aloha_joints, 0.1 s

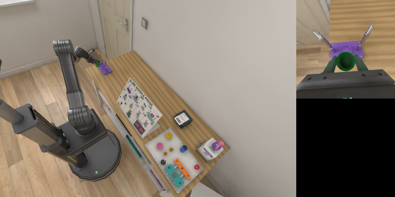R joints -70 59 73 -49 46 -75, 442 559 884, 58 -1 -81, -1 -100 0, 55. Torso joints 462. Base. Camera 73 -548 1928, 42 38 -83, 78 -61 11
[-1.217, 1.028, 1.273, -0.862, 0.811, -1.306, 0.50, 0.462, 0.000, 0.000, 0.000]

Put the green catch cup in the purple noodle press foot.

[-1.179, 1.065, 1.237, -0.870, 0.789, -1.331, 0.44, 0.462, 0.000, 0.000, 0.000]
